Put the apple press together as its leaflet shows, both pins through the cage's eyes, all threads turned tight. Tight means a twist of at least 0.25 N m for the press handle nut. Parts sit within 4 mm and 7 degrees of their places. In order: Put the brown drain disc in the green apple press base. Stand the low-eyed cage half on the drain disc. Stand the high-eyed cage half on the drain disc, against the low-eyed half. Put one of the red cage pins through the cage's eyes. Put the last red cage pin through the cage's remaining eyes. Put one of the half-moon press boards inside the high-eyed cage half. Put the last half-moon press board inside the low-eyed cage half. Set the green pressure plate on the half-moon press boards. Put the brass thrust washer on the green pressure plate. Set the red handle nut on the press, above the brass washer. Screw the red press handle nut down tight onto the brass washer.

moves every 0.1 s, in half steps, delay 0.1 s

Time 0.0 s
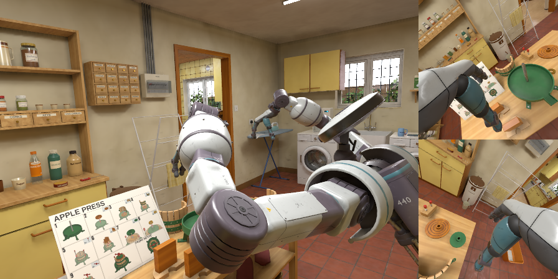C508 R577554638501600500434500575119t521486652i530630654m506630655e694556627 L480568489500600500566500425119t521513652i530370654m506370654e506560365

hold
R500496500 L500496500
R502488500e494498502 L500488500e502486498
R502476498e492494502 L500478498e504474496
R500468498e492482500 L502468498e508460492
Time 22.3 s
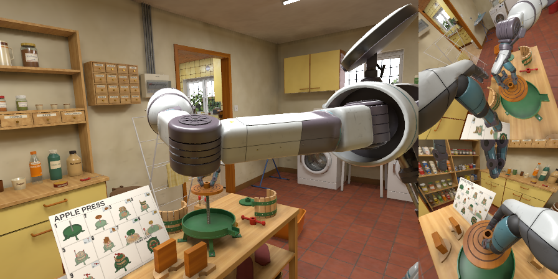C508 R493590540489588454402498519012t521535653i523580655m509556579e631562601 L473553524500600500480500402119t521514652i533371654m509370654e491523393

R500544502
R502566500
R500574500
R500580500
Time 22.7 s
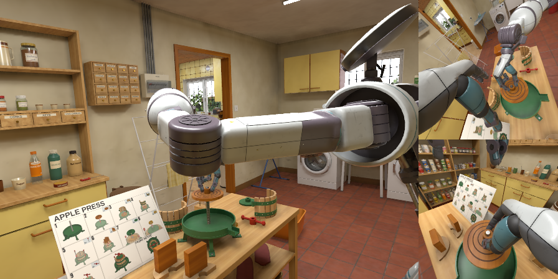C508 R493598540490588454402498519012t521535653i523580655m509556579e632565600 L473553524500600500480500402119t521514652i533371654m509370654e491523393

R500580500t503510498
R502582500
R502580500
R500572500
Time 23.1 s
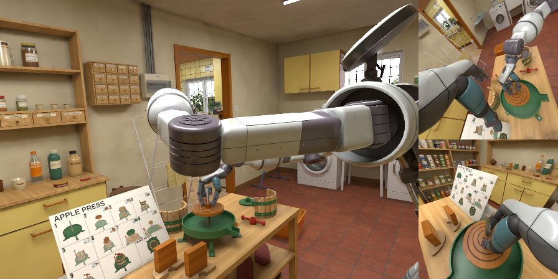C508 R493616540490588453402499519012t522535653i523580655m509556579e634574597 L473553524500600500480500402119t521514652i533371654m509370654e491523393

R500560500
R500542500
R500526500
R500512500
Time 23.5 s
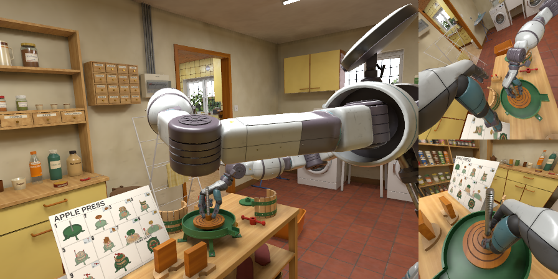C508 R493629540490588453402498519012t522535653i523580655m509556579e635579594 L473553524500600500480500402119t521514652i533371654m509370654e491523393

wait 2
Rt501507499i501492498
R500500500t500502499i500497499
Rt500499500i500501500
R500496500
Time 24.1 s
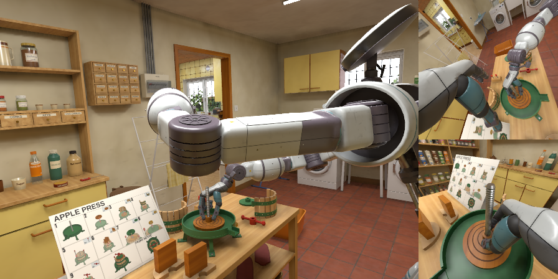C508 R493630540489588453402498519013t522535653i523580655m509556579e635580593 L473553524500600500480500402119t521514652i533371654m509370654e491523393

R500476502i500501500
R502456508t500499500i500501500
R508442533t500497500i499503500
R513444559t500493500i499507500m500499504
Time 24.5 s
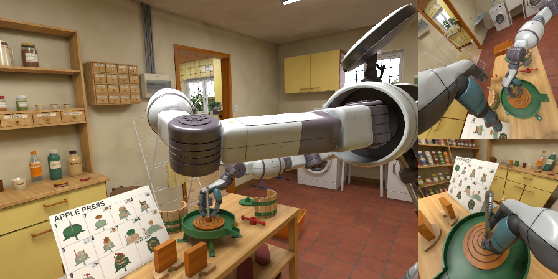C508 R493626541489588454402498519015t522533653i523582655m509556579e635578595 L473553524500600500480500402119t521514652i533371654m509370654e491523393

R514456569t500495500m500500507
R513472559t500497500m500500507
R506486534m500500507
R501494512i500501500m500499506
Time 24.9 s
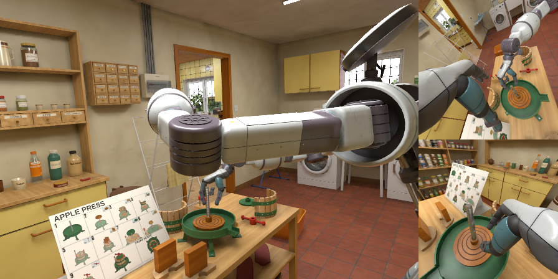C508 R496616554489588454402498519024t522528653i522588655m509555585e640572600 L473553524500600500480500402119t521514652i533371654m509370654e491523393

Rt500499500m500499505
Rm500500503
R500496500m500500502 Lt500499500i500504501m500502500
R500476500 Lt500495501i500508501m500505500
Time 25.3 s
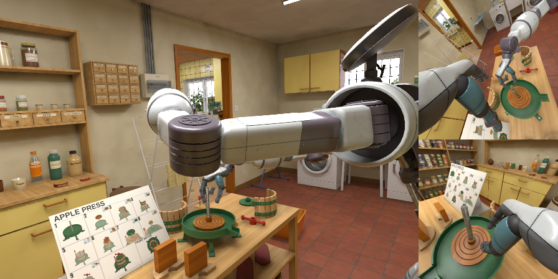C508 R496616555489588454402498519024t522527653i522590655m509554592e640571601 L473553524500600500480500402119t521514652i533371654m509370654e491523393

R502448502 L500504502500502500500t500492501i500510500m500508500
R512418507504500498500 L497518514498512500500t500490501i500510500m500510500
R527404514510500497500 L494538530496524502500t500490500i501510500m500511500
R556420531520500495500 L491560552494536502500t500490500i501510500m500511500
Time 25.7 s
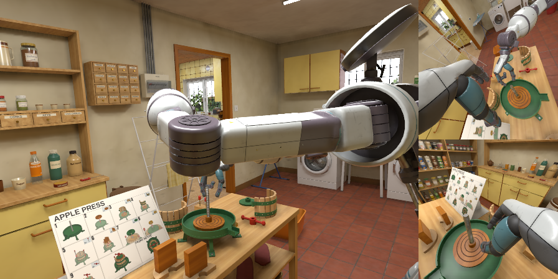C508 R497605555490588454402498519025t522527653i522590655m509554593e640566603 L472554525500600499477499403105t522505653i533382654m509378654e491524395

R584450547528498494500 L488578567494548502500t500490500i500511500m500511500
R601478556534498492500 L488588577494554504500t500489500i500510500m500511500e480530617
R605492556537500490500 L488590579494556506500t500489500i500511500m500511500e485528625
R601496552537500490500 L488588577494558508500t500489500i500511500m500511500e493530632
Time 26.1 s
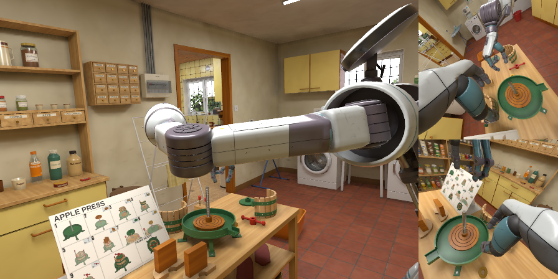C508 R514594565493596473402498519025t522527653i522590655m509554593e652554612 L470570538498600496446495416078t522492653i534396655m509393654e486530414

R594500545533498490500 L488590573494558508500t500489500i500511500m500511500e501532636
R570500536527498491500 L488590573496558508500t500490500i500511500m500511500e508528639
R547502525518500495500 L488592575495558510500t500491500i500505500m500511500e518526639
R521502513508500496500 L486592575495558510500t500491500i500505500m500505500e530526642
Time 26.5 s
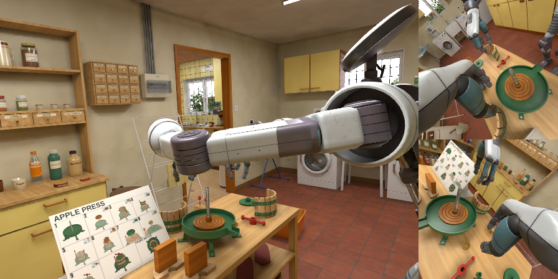C508 R533593575498600497402499518025t522527653i522590655m509554593e666547617 L467589554492600494416490447050t522479653i534410655m509407654e486536443

L488592573497556510500t500492500i500504500m500505500e538522642
R500500502 L488586569497552510500t500498499m500502499e547518635
L489576559497546510500t501489497i499509498m500509498e549514623
L494560538500532508500t500499500i500501500m500502500e539514584
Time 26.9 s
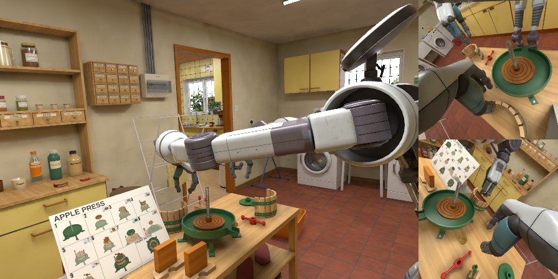C508 R536593577500600500402500518025t522527653i522590655m509554593e668546618 L464608570485599498402485485035t522470653i534415655m509414654e495542474

L495540518500516506500t500497500i500502500m500501500e524510541
L496518504t500490498i500503499m500504499
Lt500501501i500497501m500498501
Li500496501
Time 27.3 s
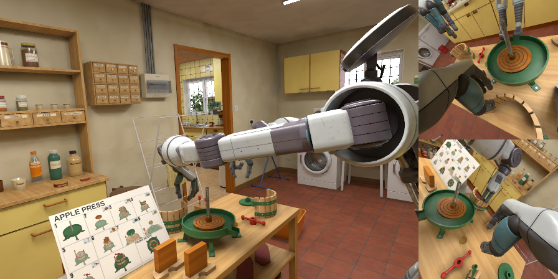C508 R536593577500600500402500518025t522527653i522590655m509554593e668546618 L463618575482598499402482501024t522464652i533420654m509418653e501544486

L498500500
hold
hold
Lt500501500
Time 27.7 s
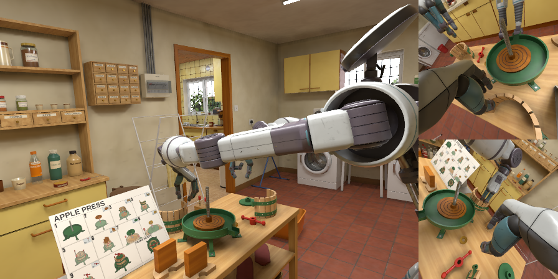C508 R536593577500600500402500518025t522527653i522590655m509554593e668546618 L463618575482598499402482501031t522467653i533416655m509416655e501544486

hold
hold
hold
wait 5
L504518502502502500500t500496500i500505500m500504500
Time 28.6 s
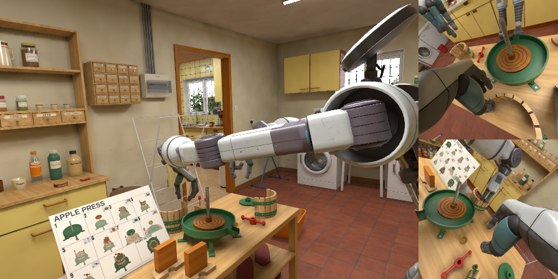C508 R536593577500600500402500518025t522527653i522590655m509554593e668546618 L463618575481598499402481501032t522468653i533416655m509416655e501544486

L506538504t500495500i500506500m500505500
L506554504500502500500t500495500i500506500m500506500
L504552504t500496500i500506500m500506500
L504546502t500496500i500506500m500506500
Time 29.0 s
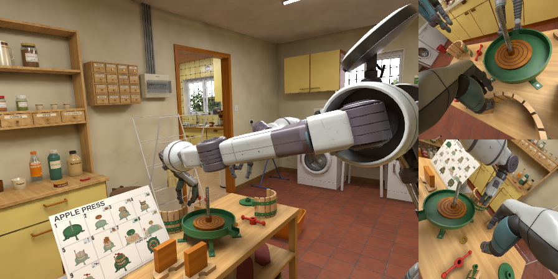C508 R536593577500600500402500518025t522527653i522590655m509554593e668546618 L464626576482598500402482502021t522463653i533422655m509421655e502548488

L500534500t500496500i500506500m500506500
L498516500t499496500i500507500m500506500
Lt499496500i500507500m500506500
Lt500496500i500502499m500506499
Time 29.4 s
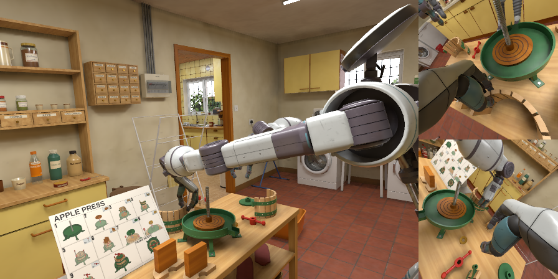C508 R536593577500600500402500518025t522527653i522590655m509554593e668546618 L464632576482598500402482502009t521459653i534429656m509429655e505551490

Lt501493498i499505498m500503498
Lt502480493i498510495m499508495
Lt504469487i497516494m499513493
Lt504467485i496518493m499515492
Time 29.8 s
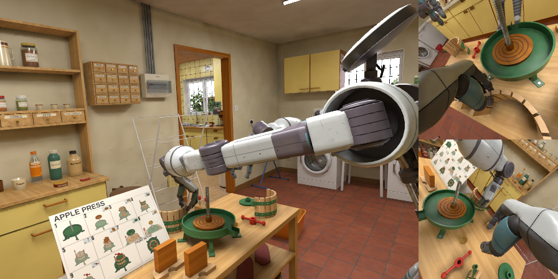C508 R536593577500600500402500518025t522527653i522590655m509554593e668546618 L464632576482598500402482502005t521457653i534431655m509431654e505551490

Lt504467486i496518493m499515492
hold
hold
hold
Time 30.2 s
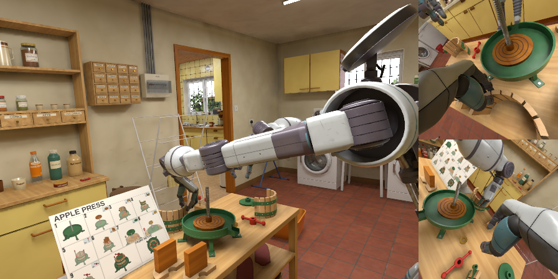C508 R536593577500600500402500518025t522527653i522590655m509554593e668546618 L464632576482598500402482502004t522456653i534432655m510431654e505551490

Rt499496501i501506501m499500505
Rt499483503i501514502m498506527
Rt500471501i508531501m498534552
Rt501470499i508530499m501563553
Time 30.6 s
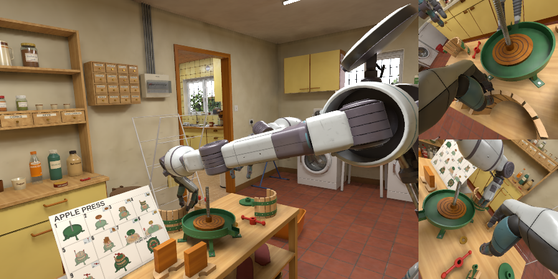C508 R536593577500600500402500518042t521516655i524601657m507556611e668546618 L464632576482598501402482502004t521456653i534432655m510431654e505551490

Rt501476496m502566531
Ri505510497m501543508
Rm501519499
Rm500507499
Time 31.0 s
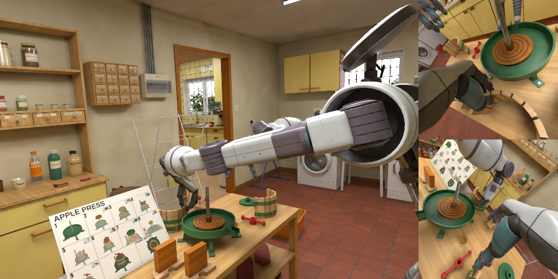C508 R536593577500600500402500518117t522488652i532625655m509626655e668546618 L464632576482598501402482502004t521456653i534432655m510431654e505551490

Rm500503500
Lt505467485
hold
hold
hold
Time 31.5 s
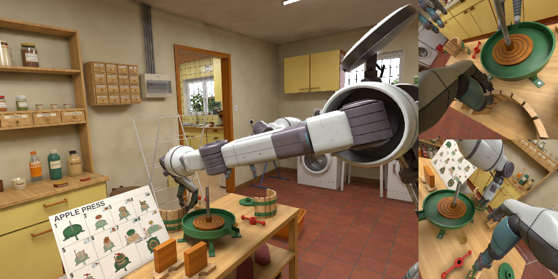C508 R536593577500600500402500518119t522487652i533626655m509631654e668546618 L464632576482598501402482502004t522456653i534432655m510431654e505551490

hold
hold
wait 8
R502498500500502500500t500502501i500502499m500499500 L500496500
R506494502500512500500t500510502i500499500m500496500 L500474500
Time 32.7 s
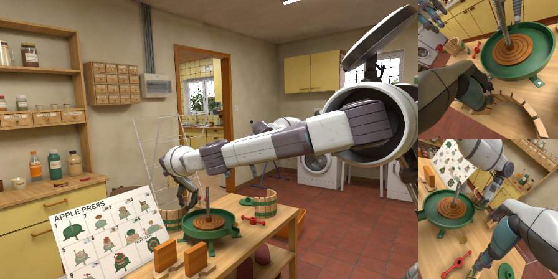C508 R536593577500600500402500518119t522487652i533626655m509631654e668546618 L464632576482598501402482502004t522456652i534432655m510431654e505551490

R512486505500524500500t500513501i500496499m500492500 L500446500t506467486m497516492
R518476505500540498500t500514501i501495499m500490500 L500412498502494502500e472458466
R524470505500552498500t499511499i501494498m500489500 L502388494500488502500e466448458
R526468507500558498500t499510500i500493499m500490500 L502374492500484500500m500514493e468444460
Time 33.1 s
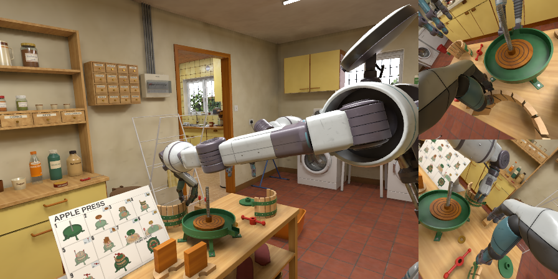C508 R538591579500600499406501535101t522500653i533619655m509623654e668545618 L464622576481598501402481500004t522456653i534432655m508431654e501547486

R530476510500562496500t500510500i500492500m500489500 L502376492500484498500e474448467
R527476512500562496500t500511500i500490500m500489500 L500372496500484500500e480446471
R528482510500562496500t500511500i500489500m500489500 L500374496498482500500e483446477
R528486510500562498500t500510500i500489500m500489500e464484496 L500374494498482500500e485444479
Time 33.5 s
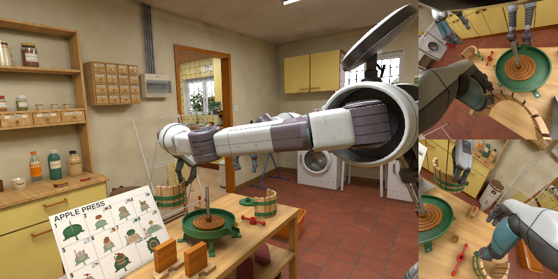C508 R544584580501600498431502572076t521512653i534609655m509609654e664544617 L464595575481598499402481489004t523456653i534432655m509432654e495535478

R530490510498562498500t500509500i500490500m500489500e464450500 L501374490500478500500e487446477
R529490512498564496500t500508500i500490500m500489500e466420502 L503376488500466500500e486448465
R529496512500564496500t500508500i500489500m500489500e464414500 L503390482498452500500e483456453
R530500510500562496500t500508500i500489500m500490500e464416498 L503424478498442498500e481474439
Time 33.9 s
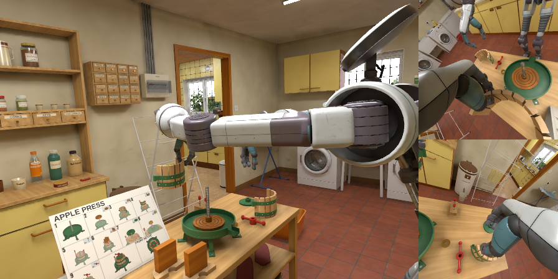C508 R550582583500600496471504596051t521524653i534596655m509595654e657535617 L464568573482598495406481470004t523456653i534432655m509432654e492524472

R527500512498562498500t500500499i500499500m500499500e468416494 L501454476500436498500e478488427
R527498512498564498500t500505499i500498499m500497499e470418492 L501482476500434500500e480498421
R529500512498564498500t500500501i500497500m500498500e473420488 L501494476500434500500e484500421
R529498512498564498500t500502500m500496500e477418487 L501498476500434500500e486500423
